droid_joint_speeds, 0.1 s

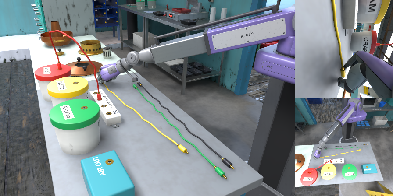R joints 55 72 218 24 -15 -89, 536 -686 11, -4 -74 -67, 100 -5 0, 10, tips 13 28 121, 15 70 123, 7 36 86, -8 32 78, -18 32 71. Torso joints 697. Base. Camera 1045 359 521, -54 -70 -47, -80 61 0

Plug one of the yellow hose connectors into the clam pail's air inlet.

[0.00, 0.00, 0.000, 0.00, 0.00, 0.00, 0.89, -0.010, 0.021, 0.000, -0.002, -0.041, -0.009, 0.000, 0.000, 0.000, 0.000, 0.000, 0.000, 0.000, 0.000, 0.000, 0.000, 0.000, 0.000, 0.00]
